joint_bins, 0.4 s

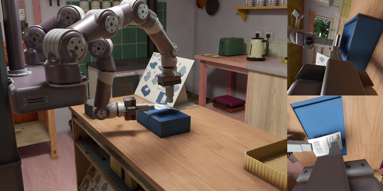R joints -19 67 -3 70 0 43 -68, 564 -14 132, 4 1 -100, 100 -4 4, 0. L joints -32 59 65 66 16 -100 -87, 474 -2 109, 96 -29 1, 0 -1 -100, 0. Torso joints 852. Base. Camera -184 -1110 516, 47 84 -26, 87 -49 -1

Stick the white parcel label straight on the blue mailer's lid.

129 146 128 112 129 130 127 1 129 126 127 134 126 143 132 0 128 128 128 128
